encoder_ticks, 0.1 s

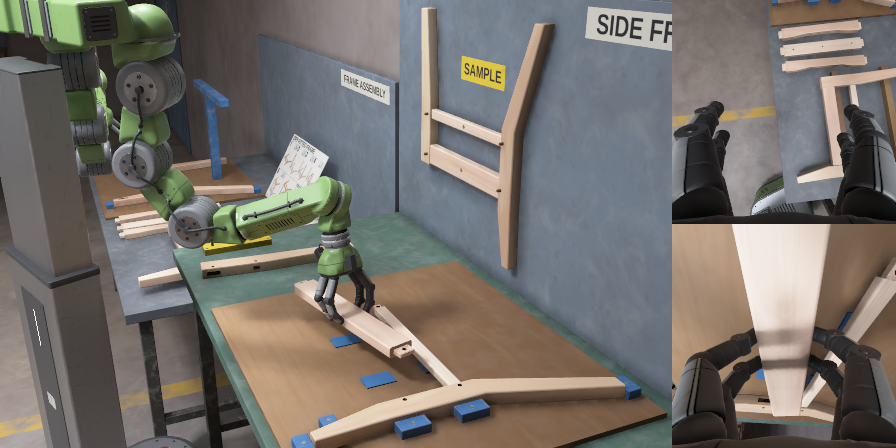R joints 51 -14 39 84 128 124 90, 305 -536 909, -2 -21 -98, 99 -11 0, 49, tips 18 -31 146, 18 33 146, -18 33 146, -18 -31 146. L joints 63 19 13 99 134 129 -137, 329 689 1063, 22 43 -88, 89 -46 0, 126, tips 18 74 147, 18 -74 147, -18 -74 147, -18 74 147. Torso joints 804. Base. Camera -618 -1588 1646, 61 71 -36, 75 -66 -3
2632,1892,2491,2998,3507,3458,3069,49,18,-31,146,18,33,146,-18,33,146,-18,-31,146,2769,2266,2199,3174,3573,3512,492,126,18,74,147,18,-74,147,-18,-74,147,-18,74,147,804,0,0,2048

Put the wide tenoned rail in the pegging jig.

2675,1962,2455,2944,3504,3438,3138,34,19,5,129,18,-20,118,-18,-20,117,-18,20,118,2769,2266,2199,3174,3574,3511,493,126,18,74,147,18,-74,147,-18,-74,147,-18,74,147,804,0,0,2048
